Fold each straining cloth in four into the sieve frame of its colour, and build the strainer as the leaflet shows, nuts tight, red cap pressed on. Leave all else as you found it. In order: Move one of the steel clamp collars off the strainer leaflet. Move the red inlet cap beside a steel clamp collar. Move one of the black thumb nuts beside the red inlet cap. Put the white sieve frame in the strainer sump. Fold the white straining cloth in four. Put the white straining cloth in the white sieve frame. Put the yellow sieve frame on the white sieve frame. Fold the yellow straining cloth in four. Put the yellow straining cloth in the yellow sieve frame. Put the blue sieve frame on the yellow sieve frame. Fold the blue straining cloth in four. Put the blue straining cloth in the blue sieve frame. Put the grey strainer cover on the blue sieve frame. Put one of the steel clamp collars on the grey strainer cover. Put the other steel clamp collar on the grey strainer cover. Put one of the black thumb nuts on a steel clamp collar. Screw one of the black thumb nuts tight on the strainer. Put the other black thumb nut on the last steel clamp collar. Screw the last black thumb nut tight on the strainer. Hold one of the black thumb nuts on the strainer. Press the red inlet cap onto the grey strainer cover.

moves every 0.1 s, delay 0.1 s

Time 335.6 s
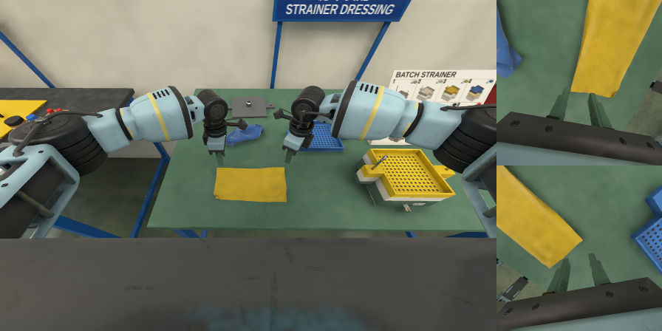C555 R540623343500600499557501582035e601555299 L477628345500600491500491400035e416562304 E500554

R504497494501517499500 L502494492502500500500
R504499494501518500500 L502494493502500500500
R504500493500518500500 L502494493502500500500
R504500493499517500500 L503494492502500500500
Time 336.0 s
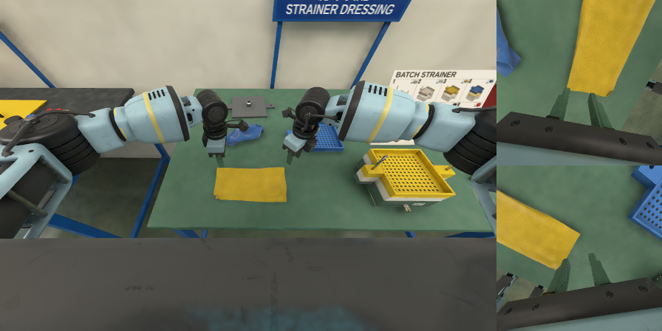C555 R543622340500600500579500561035e605554297 L478625341500600495500495400035e413561303 E500554

R503500494500517500500 L503495491502500500500
R503500494500518500500 L503495491
R504500494500518500500 L504495492501500500500
R504501494500518500500 L504495492502500500500
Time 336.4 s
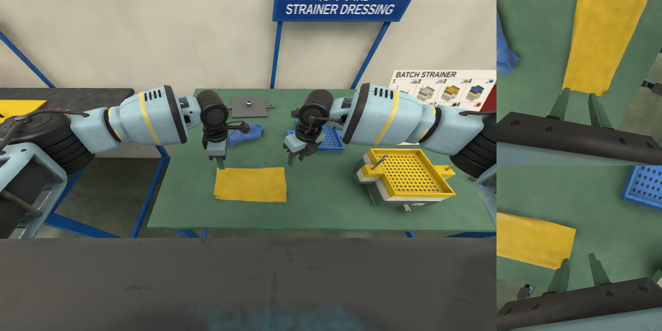C555 R544622338500600500592500538035e608555296 L480623337500600498500498400035e412560302 E500554

R504501494500518500500 L504496491
R504500494500517500500 L504497491
R503500494500517500500e505497497 L504497491500500500500
R503500494500518500500 L505496491
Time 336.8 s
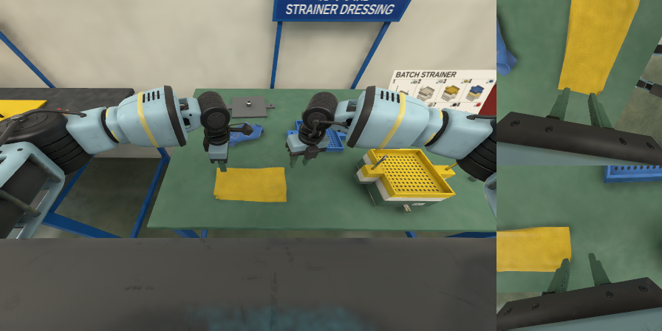C555 R546622335500600500599500512035e610555294 L481621333500600499500499400035e411560302 E500554

R504500494500518500500 L505496491
R504500494499517501500 L505497491500500500500e501496501
R504500494499517501500 L505498491e501495501
R503501494500518500500 L506497491e501498501
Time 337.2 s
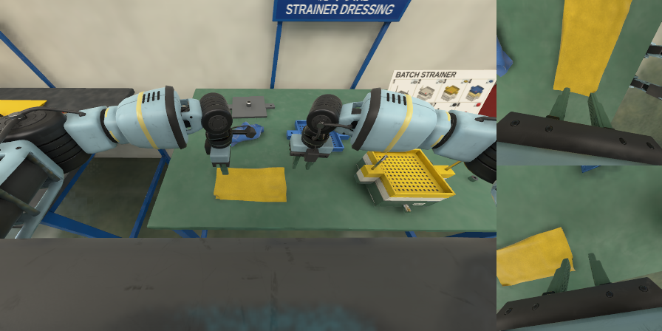C555 R547622332499600500599500485035e612555293 L483620329500600500500500400035e411558303 E500554

R502501494499518500500 L505498491e502500501
R501501494498517502500 L505498491
R501501495499517503500 L506497491
R501502495498517503500 L507498491500500499500
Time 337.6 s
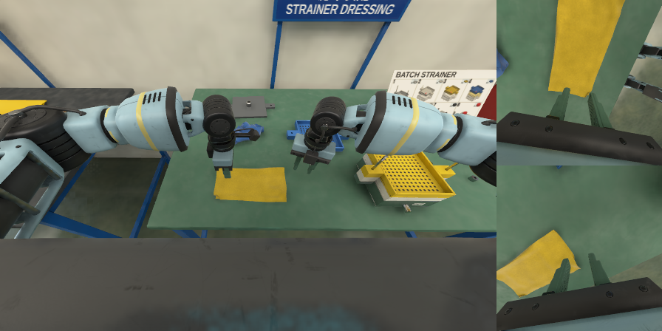C555 R548623330498600498593502463035e614555292 L485619326500600500500500400035e412558303 E500554

R500501495498517503500 L507499492
R500502495498518503500 L507500493500500498500
R500502495498518503500 L508500493500500498500
R499502496497517503500 L508501493500500498500
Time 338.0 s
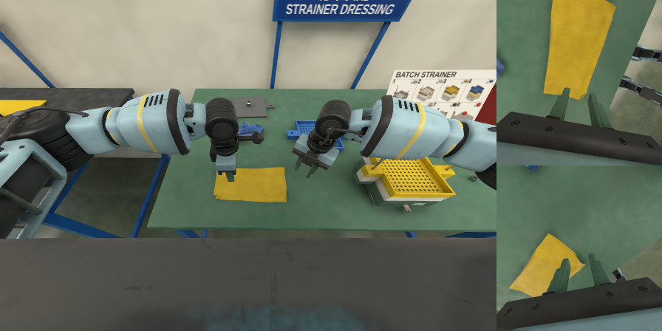C555 R548623327492600497577504437035e617558289 L489618322502600500500500400035e413559303 E500554

R499502496497517503500 L509501494500500497500
R500502495498517503500 L509502495500500497500
R500501495498517503500e507500494 L509502495500500497500
R500501496498517504500e507499494 L510503495500500496500
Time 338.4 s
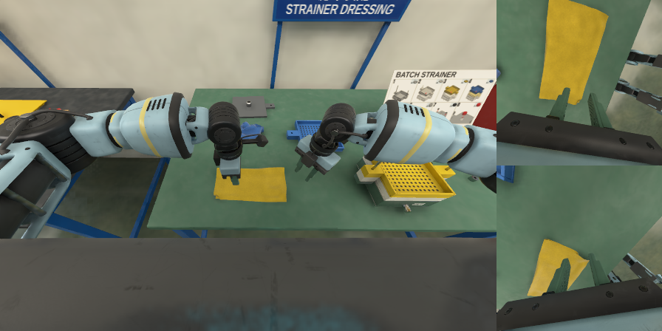C555 R548624326487599496561505421035e619559287 L492619320506600500500500400035e414560303 E500554

R500502496498517504500 L510503495500500496500
R499503496498517503500 L510503496500500496500
R500502496498517503500 L511503496500500496500
R500502496498517503500 L511504496500500495500
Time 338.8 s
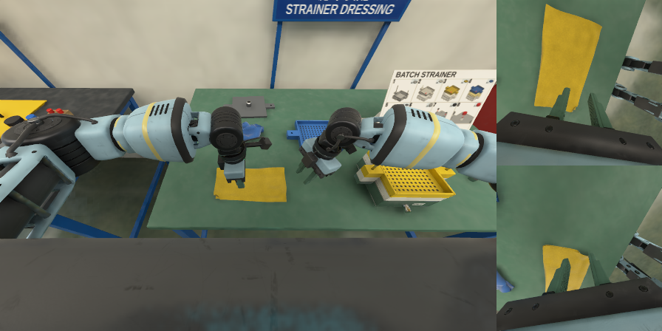C555 R548625324481598498534504406035e622560284 L497620317512599500500500400035e415563303 E500554

R500501496498517503500 L510504496500500495500
R499501497498515503500 L508503497500500496500
R499501497498512503500 L507502498500500497500
R500501498499508502500 L506502498500500498500
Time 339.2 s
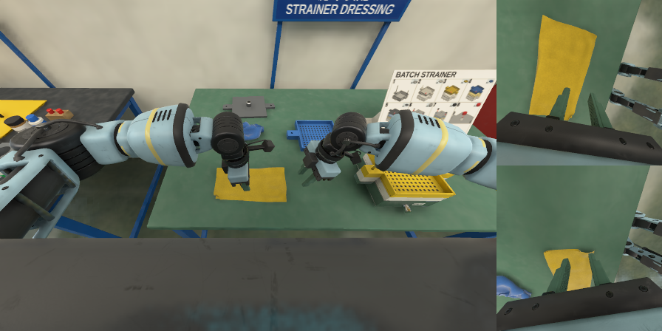C555 R548625322477597499514503401035e624561282 L501622316518598500500500400035e415565303 E500554

R500501499499505501500 L504501499
hold
R500500500
R500500500500500500500
hold
R501500500 L501501500500500499493
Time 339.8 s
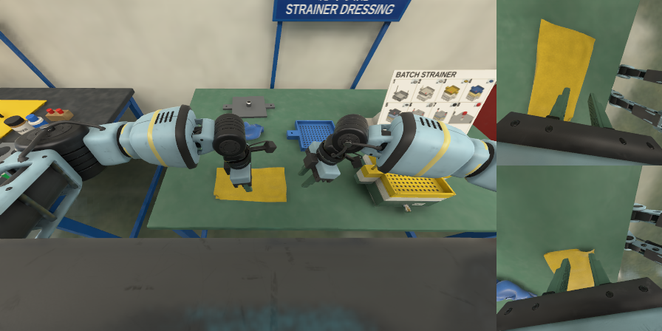C555 R548626322475597500508502400035e625561281 L502622316519598500500500400035e416565303 E500554

R502500500 L504502499
R503501500 L508503499500500500500
R505501500500500501500 L514505499500500501500
R507502500 L519508498
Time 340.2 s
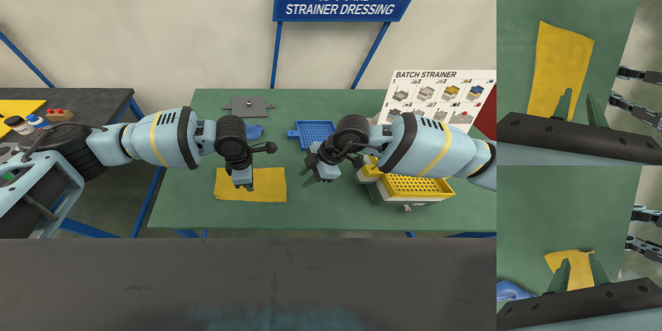C555 R548626322475597500508502400035e626561280 L504623316520598500500500400028e417566303 E500554

R508502500500500501500 L524509498500500501500e525502505
R509502500500500502500 L527510498
R510502500 L528510497500500501500
R509503500501500501500 L527511497500500501500
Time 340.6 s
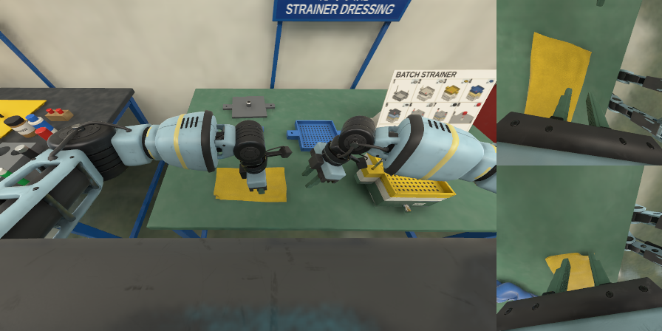C555 R552627322473596500508502400035e629561276 L515627315518598500500500400028e431568305 E500554

R509503500501500501500 L527511497500501501500
R509503500500500502500 L527511497500501501500
R508504500 L525512498501500501500
R507505500 L522515498
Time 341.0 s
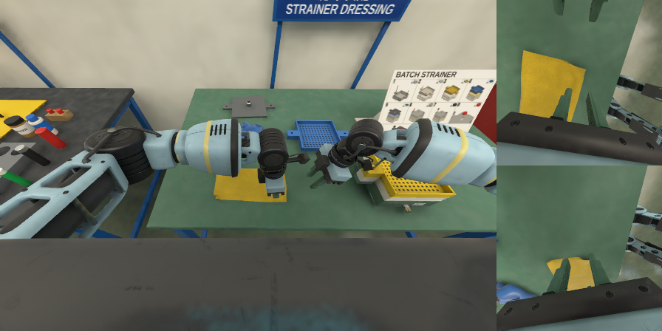C555 R556628322471596500508503400035e631561274 L526631313516599499499499400028e440570305 E500554

R505507500 L517520499
R503508500 L512523500500500500500
R502508500 L507523500
R502507500 L505519500
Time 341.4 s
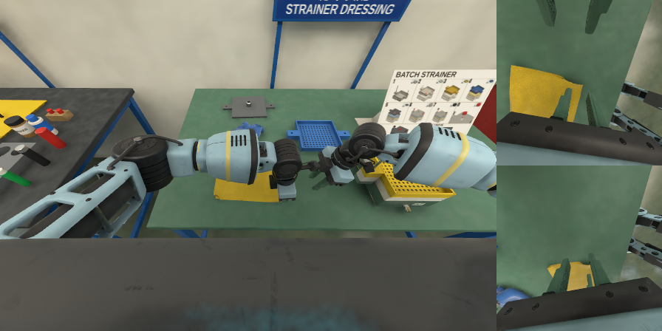C555 R558631322471596500508503400035e631563272 L534641313516599500500500400028e450576302 E500554

R501505500e500498500 L503514500e505503498
R501503500 L502509500
hold
L500501499
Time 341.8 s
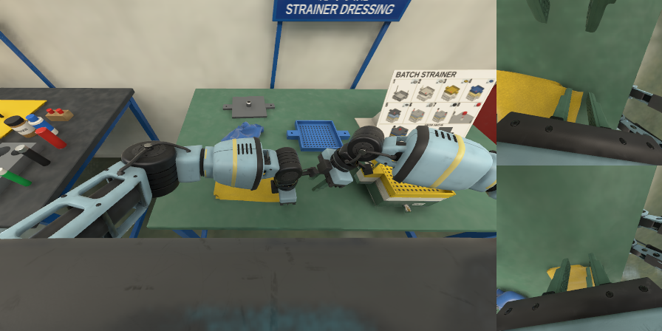C555 R559633322471596500508503400035e631562273 L535646313516599500500500400028e452577301 E500554

hold
hold
hold
L500501500
L500502500
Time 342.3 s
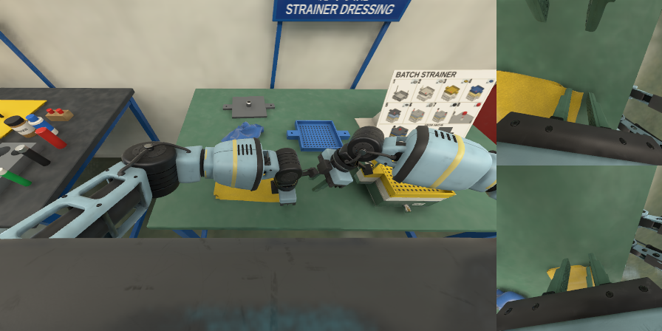C555 R559633322471596500508503400035e631562273 L535647313516599500500500400028e452577301 E500554

L500503500
hold
L501502500
L501503500
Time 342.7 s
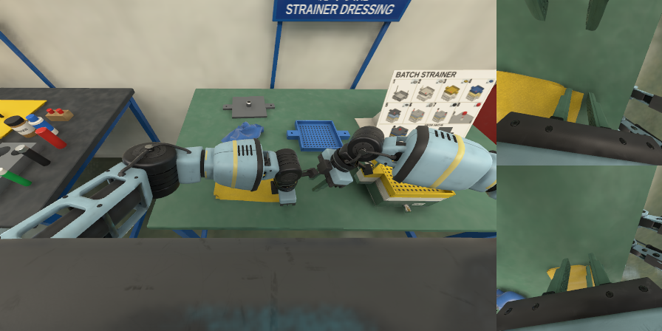C555 R559633322471596500508503400035e631562273 L535647313516599500500500400028e452578301 E500554

hold
hold
L499502500
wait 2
L500502500499500500495
L500502501
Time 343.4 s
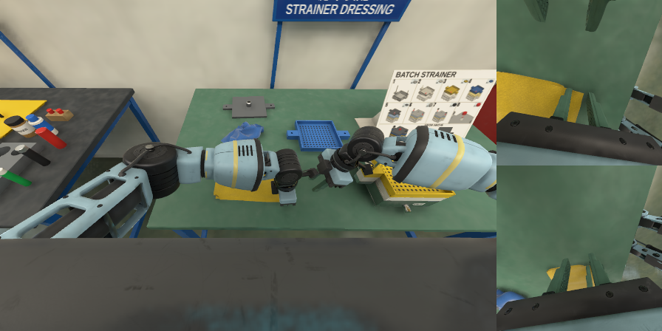C555 R559633322471596500508503400035e631562273 L535647313516599500499500400028e452578301 E500554

L499502502500500501495
L499502503500500501495
L499502503500500500495
L500502503499500500495
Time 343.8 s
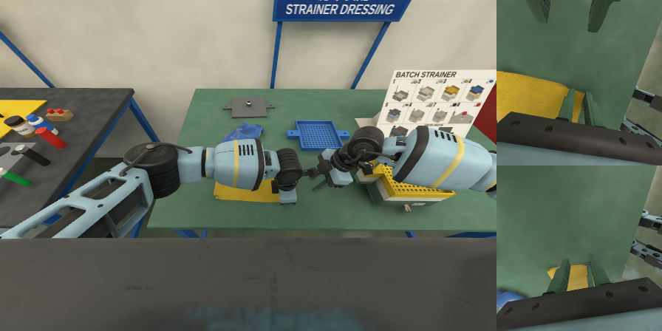C555 R559633322471596500508503400035e631562273 L535647314515599500499500400018e452578301 E500554

L500502503499500500495
L500503503500500500496
L499503503500500500497
L499502503500500500497
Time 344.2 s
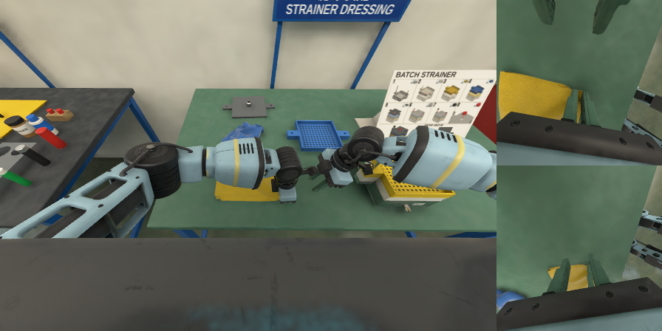C555 R559633322471596500508503400035e631562273 L536647315516599500499500400008e453578301 E500554

L499502504
L499502503500499500497
hold
hold
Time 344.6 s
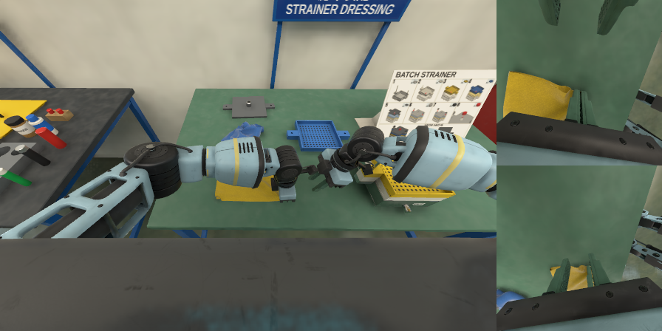C555 R559633322471596500508503400035e631562273 L535647316516599500500500400001e453578301 E500554

L499503501500500500504
hold
hold
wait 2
L498499502
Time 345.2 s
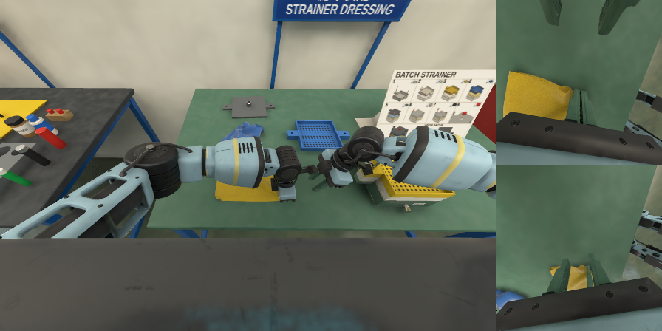C555 R559633322471596500508503400035e631562273 L535647316516599500500500400002e453578301 E500554

L497494504
L496488506
L494483508
L491481510500500497500
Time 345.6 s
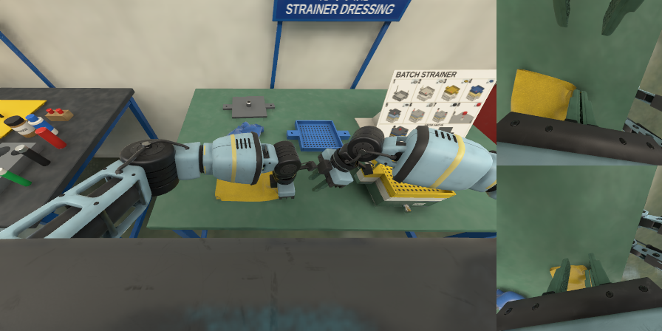C555 R559633322471596500508503400035e631562273 L534644318516599500500500400002e451576302 E500554

L488480512499500493500
L486481514499500491500
L486481515500500491500
L486484515500500492500
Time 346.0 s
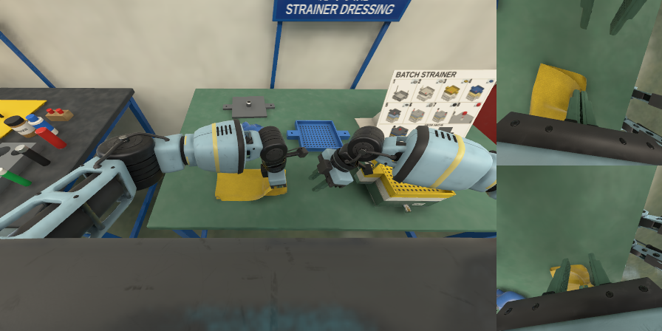C555 R559633322471596500508503400035e631562273 L528634324527596500500500400002e439573304 E500554

L484486516500500494500
L482490517500500496500
L481493517
L483496516500500499500e488494501
